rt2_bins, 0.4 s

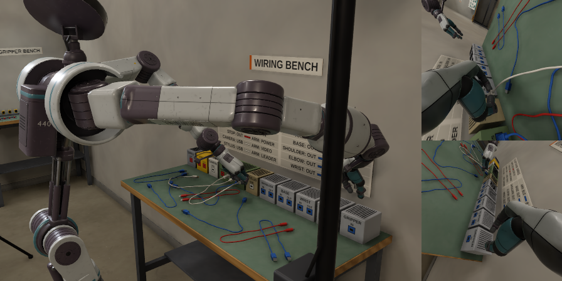R 762 -583 206, 37 -10 -92, 27 96 0, 14, tips 21 34 153, 23 83 155, 8 54 93. L 726 -38 80, 54 0 -84, -3 100 -2, 2, tips 24 -43 133, 27 -74 135, 9 -56 78. Base. Camera -370 -1276 739, 58 77 -27, 80 -60 -2

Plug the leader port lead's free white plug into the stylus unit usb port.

0 128 128 128 128 128 128 225 128 128 128 128 128 128 128 128 128 144 134 125 129 128 133 254 128 133 130 127 123 131 128 128 128 128 128 128
